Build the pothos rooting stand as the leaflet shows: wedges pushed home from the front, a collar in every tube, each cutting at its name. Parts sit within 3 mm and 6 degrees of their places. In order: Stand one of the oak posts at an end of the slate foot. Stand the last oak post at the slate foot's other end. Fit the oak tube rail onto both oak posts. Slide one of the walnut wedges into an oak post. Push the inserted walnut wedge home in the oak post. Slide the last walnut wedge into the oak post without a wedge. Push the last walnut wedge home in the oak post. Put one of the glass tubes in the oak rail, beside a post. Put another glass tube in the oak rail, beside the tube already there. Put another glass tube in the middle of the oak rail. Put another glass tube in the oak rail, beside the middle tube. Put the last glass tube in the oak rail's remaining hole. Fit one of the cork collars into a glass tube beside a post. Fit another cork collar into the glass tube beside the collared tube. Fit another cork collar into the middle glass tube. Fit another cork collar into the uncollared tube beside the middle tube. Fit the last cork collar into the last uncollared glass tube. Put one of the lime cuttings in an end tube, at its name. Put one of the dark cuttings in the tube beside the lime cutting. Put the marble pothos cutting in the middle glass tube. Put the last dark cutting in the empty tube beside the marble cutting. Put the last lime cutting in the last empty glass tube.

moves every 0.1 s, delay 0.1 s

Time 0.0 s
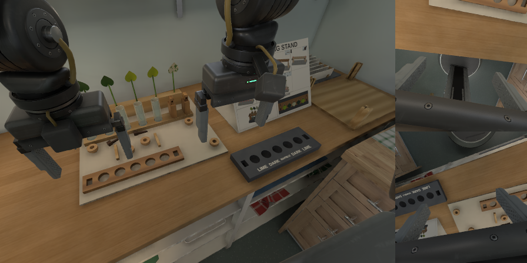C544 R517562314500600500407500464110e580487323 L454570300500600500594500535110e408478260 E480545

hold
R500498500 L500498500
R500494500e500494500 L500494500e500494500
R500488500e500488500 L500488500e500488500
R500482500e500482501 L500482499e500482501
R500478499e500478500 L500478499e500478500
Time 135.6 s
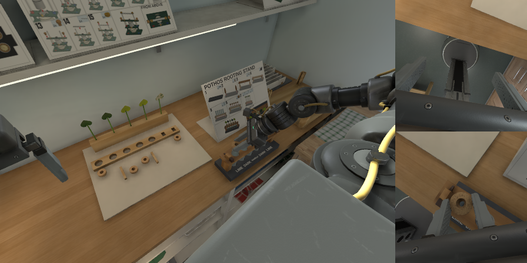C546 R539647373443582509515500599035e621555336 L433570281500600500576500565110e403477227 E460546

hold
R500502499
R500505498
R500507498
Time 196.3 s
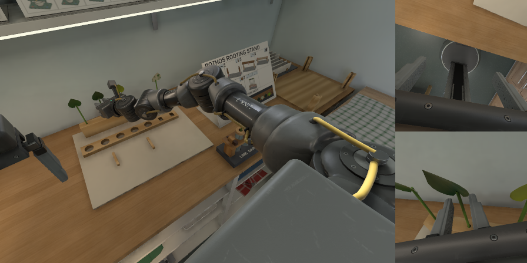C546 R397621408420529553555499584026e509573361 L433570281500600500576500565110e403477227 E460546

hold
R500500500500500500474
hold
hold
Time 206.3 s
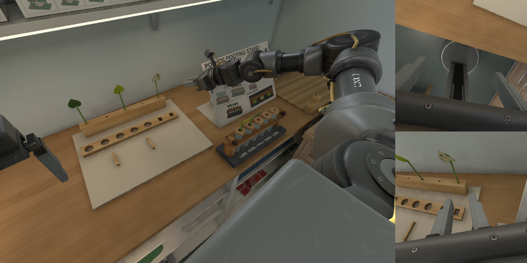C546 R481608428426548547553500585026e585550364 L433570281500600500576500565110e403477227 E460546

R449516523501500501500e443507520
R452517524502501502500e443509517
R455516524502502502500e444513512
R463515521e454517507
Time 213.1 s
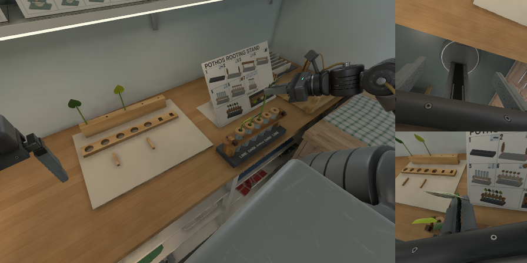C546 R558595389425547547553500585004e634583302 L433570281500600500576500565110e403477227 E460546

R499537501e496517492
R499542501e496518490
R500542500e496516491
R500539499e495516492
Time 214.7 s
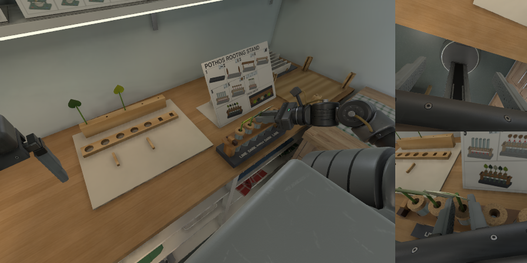C546 R558621388425547547553500585022e631593296 L433570281500600500576500565110e403477227 E460546

R505497496
R515492490
R526484482499500500504e508493478
R534476476
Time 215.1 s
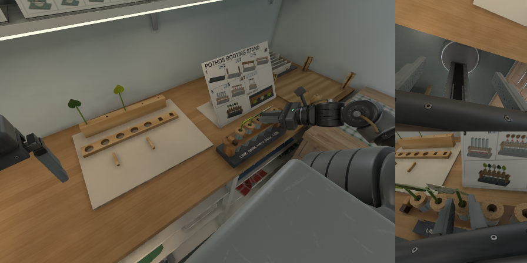C546 R566617384425547547553500585025e633591292 L433570281500600500576500565110e403477227 E460546

R530468474
R518462478500499499500
R498459485499498498500e507480498
R478458492498497497500e505480515
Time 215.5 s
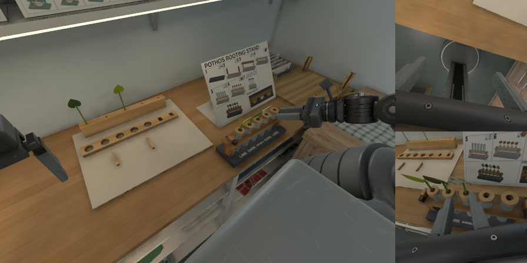C546 R571604376426548546553500585026e637584285 L433570281500600500576500565110e403477227 E460546

R462460498498496496500e502481531
R453466503498496496500
R447474506498496497500
R443483507498496497500
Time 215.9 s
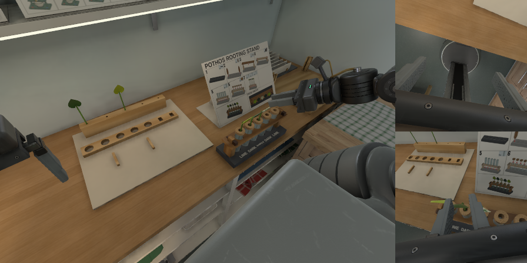C546 R555591377426554541549500587026e637576299 L433570281500600500576500565110e403477227 E460546

R441490507498496497500
R440497508499496497500e483477555
R441502508499496497500e479477554
R441506509499497498500
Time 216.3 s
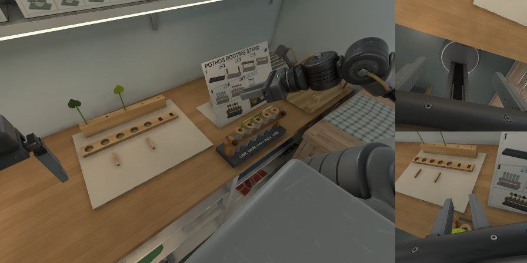C546 R531589379427558536543500590026e630566321 L433570281500600500576500565110e403477227 E460546

R442508509500497498500
R441509509
R441508509500498500500
R440508509
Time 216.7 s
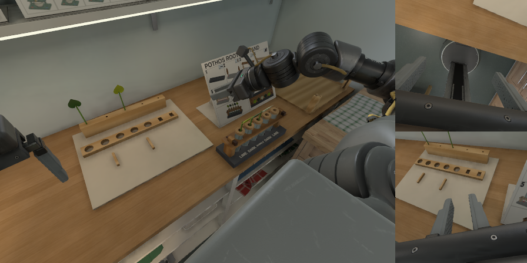C546 R505593383426559532540500592026e617554341 L433570281500600500576500565110e403477227 E460546

R441507510501499501500
R441505510502500502500
R440504509502500503500e447481536
R440503508502501504500
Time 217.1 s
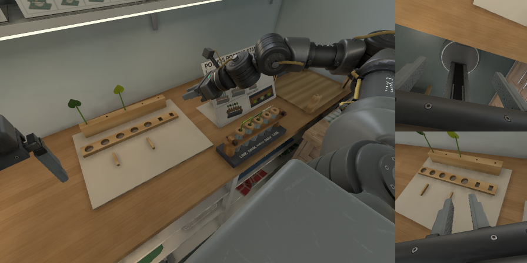C546 R481595386425557533540499592026e598545357 L433570281500600500576500565110e403477227 E460546

R440502508502502504500
R440503507502503504500
R440504506503503504500
R440506505503503504500
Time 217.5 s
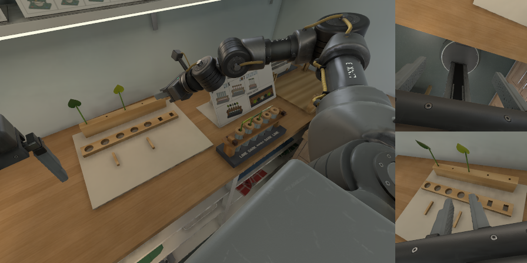C546 R460596388423553536542499591026e575542367 L433570281500600500576500565110e403477227 E460546

R441507504502503503500
R442509502502504503500e437503510
R441511501502504503500
R441514501502504502500
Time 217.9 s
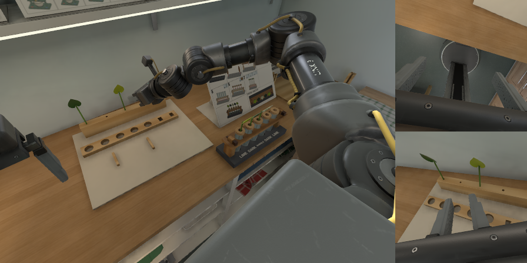C546 R433601389423549541547499589026e550544371 L433570281500600500576500565110e403477227 E460546

R442515501502504502500
R443516501502504502500
R444517502501504502500
R443518502501504501500e439517486
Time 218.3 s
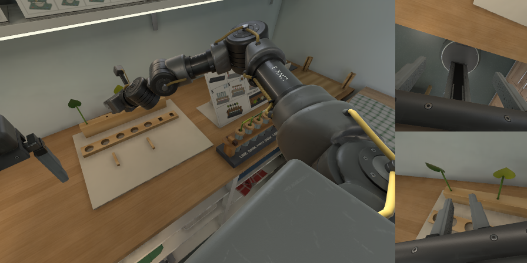C546 R410608388424547545551499586026e526550369 L433570281500600500576500565110e403477227 E460546

R444519504501504501500e440517481
R446520506502504501500
R452520509
R462517511501502500500
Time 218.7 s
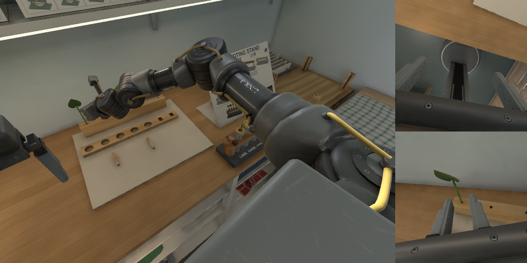C546 R390615390425545549554499584026e504558360 L433570281500600500576500565110e404477227 E460546

R476512511
hold
R499500504
hold
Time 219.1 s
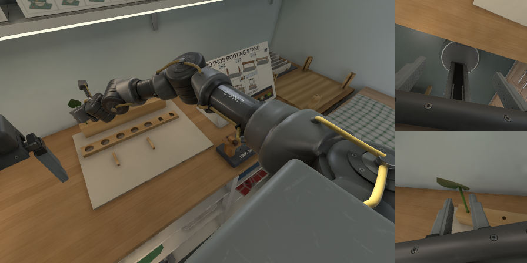C546 R385618392426545549555499584026e496562356 L433570281500600500576500565110e403477227 E460546

hold
R495504505500500501500
R489507510
R486510511
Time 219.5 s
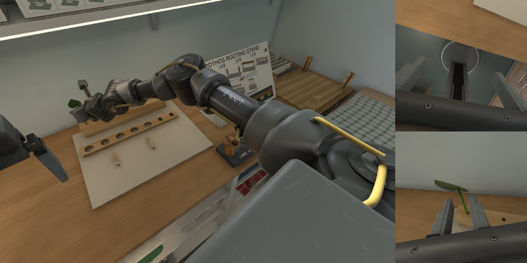C546 R383619394426545549555499584026e494564354 L433570281500600500576500565110e403477227 E460546

R486508510
R490506507501500500500
R494502505
R498502502
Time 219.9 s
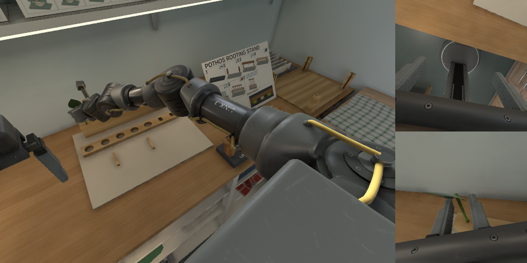C546 R379622397425544550555499584026e489567349 L433570281500600500576500565110e403477227 E460546

R500501501
hold
R500500500500500500474
hold
hold
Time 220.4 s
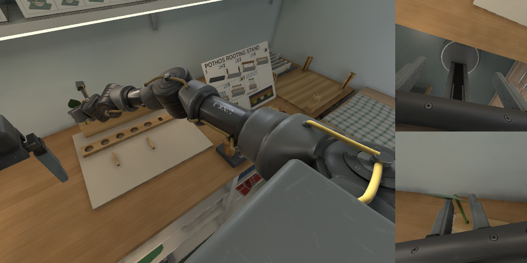C546 R379622397425544550555498584012e488568349 L433570281500600500576500565110e403477227 E460546

hold
hold
hold
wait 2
R501486500
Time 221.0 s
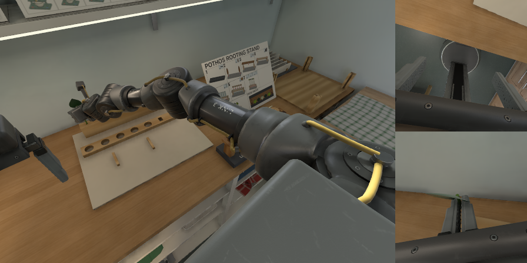C546 R379622397425544549555499584004e488568349 L433570281500600500576500565110e403477227 E460546

R501472499
R502457499
R504452498500500500500
R513451498
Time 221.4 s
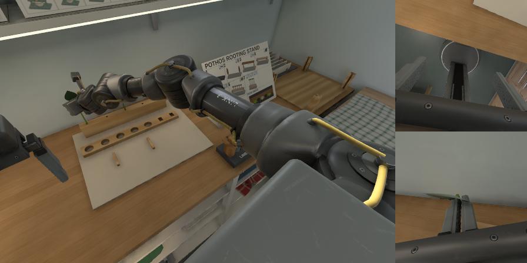C546 R380605397425544550555499583004e491558353 L433570281500600500576500565110e403477227 E460546

R525457497
R539464496e543466524
R549470496
R555476496
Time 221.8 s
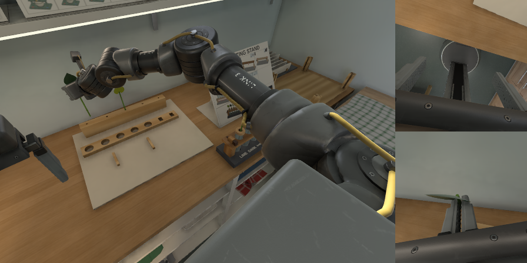C546 R393593395425544550555498583004e507545362 L433570281500600500576500565110e403477227 E460546

R557481495499499500500
R557484495
R558486497
R559488498
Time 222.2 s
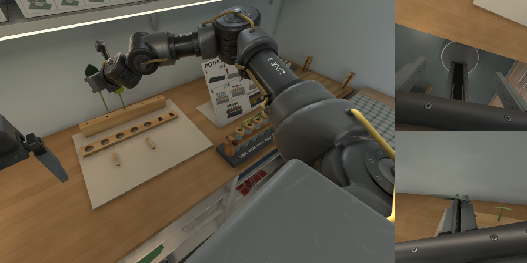C546 R415586394425544549554499584004e530539369 L433570281500600500576500565110e403477227 E460546

R560489498499499499500
R560490499e560491501
R560490500
R560491501
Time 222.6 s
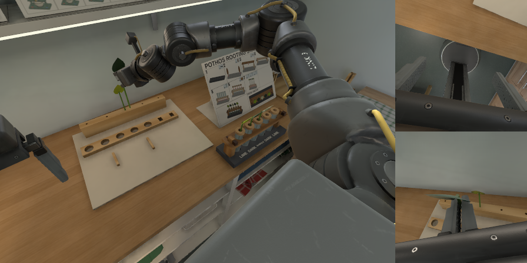C546 R442581394425545549554499584004e553536370 L433570281500600500576500565110e403477227 E460546

R560492502
R560493503
R560493504
R560494504
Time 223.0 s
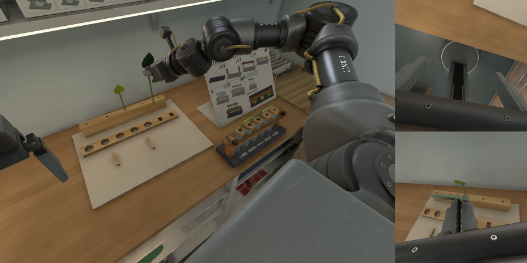C546 R465577395425545549554499584004e578539365 L433570281500600500576500565110e403477227 E460546

R560494504499499499500
R560495503
R561495503
R561495502
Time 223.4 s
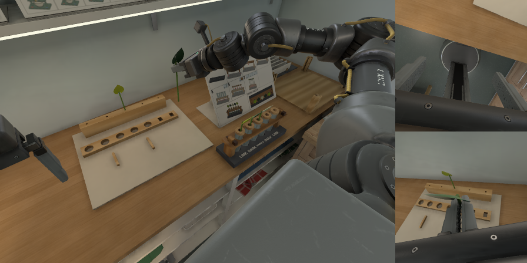C546 R489575397425546548553499585004e601545355 L433570281500600500576500565110e403477227 E460546

R561495502499500500500
R560494501
R560495500
R559496500e532526462
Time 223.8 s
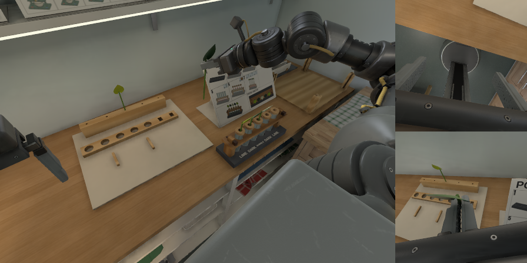C546 R510573397425546548553500585004e618553340 L433570281500600500576500565110e403477227 E460546

R560496500e528528462
R561497499499499499500e522527466
R561497498
R561499498
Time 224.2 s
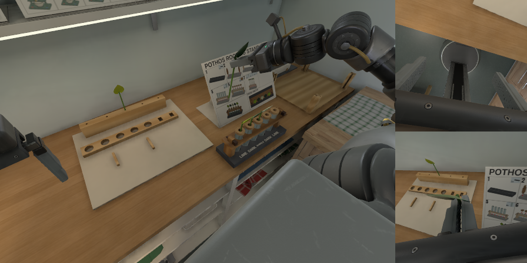C546 R534571397425546547553499585004e628563325 L433570281500600500576500565110e403477227 E460546

R559500498
R559505498
R557512498e510512473
R549523499e507514477
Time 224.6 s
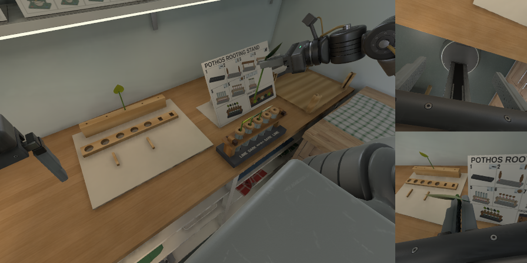C546 R557573396425547547552500585004e633569314 L433570281500600500576500565110e403477227 E460546

R537533499499499500500
R522538500
R510534500
R503521499
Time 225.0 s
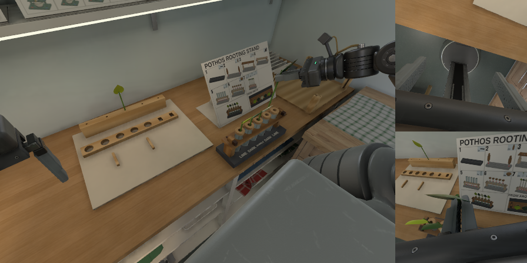C546 R568587396424547545552500586004e635574307 L433570281500600500576500565110e403477227 E460546

hold
R500501499
hold
hold
R499502501500503499500
